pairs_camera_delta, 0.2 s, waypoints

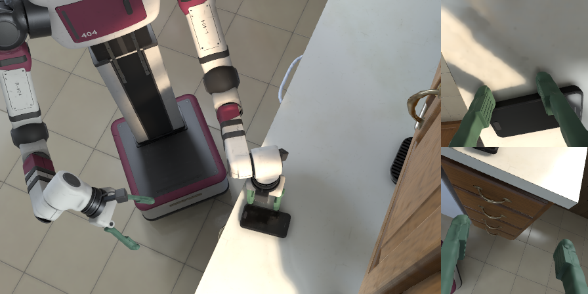R -191 182 1299, 72 43 55, -26 90 -35, 100. L 111 136 1387, 4 49 87, 96 23 -17, 52. Camera 1355, -8 -38 -92

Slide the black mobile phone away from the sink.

R: position x=+0 y=+0 z=+0 rotation rx=+0.0 ry=+0.0 rz=-0.1 | L: position x=-7 y=+13 z=-5 rotation rx=-0.6 ry=+0.0 rz=+0.0
